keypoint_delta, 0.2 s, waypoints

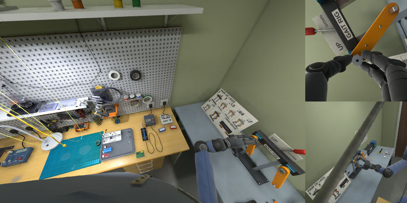R 662 682 288, 98 5 17, -14 84 52, 19, tips 0 -21 177, 15 20 178, -15 21 178. Base. Camera 959, 0 73 69, 100 0 0

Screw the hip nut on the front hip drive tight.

R500501500498515509503483492t500509496i500494498m500493497 B500500500
